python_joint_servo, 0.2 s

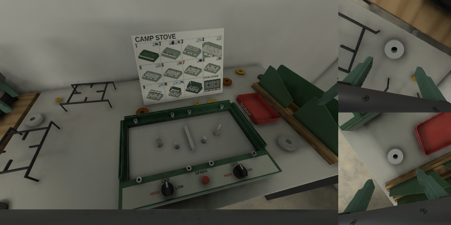R joints 117 80 -72 109 -84 108 -56, 416 -452 1052, 1 -1 -100, 100 -5 1, 82. L joints 120 65 -88 62 89 -95 -67, 533 589 986, 1 -1 -100, 89 45 1, 82. Torso joints 416. Base. Head 0 49. Camera 187 0 1320, 65 0 -76, 0 -100 0
right.servo_j([2.045, 1.390, -1.258, 1.910, -1.465, 1.881, -0.985])
right.gripper.move(0.082)
left.servo_j([2.095, 1.139, -1.540, 1.079, 1.560, -1.663, -1.163])
left.gripper.move(0.082)
torso.move(0.416)
base.move(0.000, 0.000, 0.000)
head.move(0.001, 0.857)

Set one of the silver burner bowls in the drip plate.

right.servo_j([1.989, 1.408, -1.279, 1.934, -1.495, 1.811, -0.987])
head.move(0.003, 0.856)
